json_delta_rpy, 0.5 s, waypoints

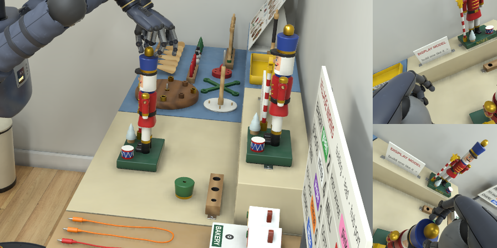R 504 25 363, 0 0 -100, 96 -29 0, 36, tips 15 20 124, 24 71 126, 6 70 125, -10 42 58, -22 41 52. L 525 175 312, 1 -24 -97, -100 -4 0, 47, tips 15 -4 124, 15 -89 125, 6 -43 74, -10 -40 66, -22 -39 60. Base. Camera 668 -1728 953, -2 90 -42, 100 5 5

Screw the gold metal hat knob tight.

{"right": {"position": {"x": -0.4, "y": 1.7, "z": -0.6}, "rotation": {"roll": 0.3, "pitch": 0.3, "yaw": 56.9}, "grip": 0.38, "thumb": {"thumb_x": 0.0, "thumb_y": 2.0, "thumb_z": 0.0}, "index": {"index_x": 0.0, "index_y": 1.2, "index_z": 0.0}, "middle": {"middle_x": 0.0, "middle_y": 3.5, "middle_z": 0.0}, "ring": {"ring_x": 0.1, "ring_y": -1.0, "ring_z": 7.0}, "little": {"little_x": 0.4, "little_y": -1.1, "little_z": 5.7}}, "left": {"position": {"x": 0.6, "y": 0.2, "z": -0.3}, "rotation": {"roll": 0.1, "pitch": 0.0, "yaw": 0.0}, "thumb": {"thumb_x": -0.5, "thumb_y": 0.2, "thumb_z": 0.0}, "index": {"index_x": 0.1, "index_y": -0.7, "index_z": 0.1}, "middle": {"middle_x": 0.0, "middle_y": -0.1, "middle_z": -0.3}, "ring": {"ring_x": 0.0, "ring_y": 0.0, "ring_z": 0.1}, "little": {"little_x": 0.0, "little_y": -0.5, "little_z": 0.1}}}
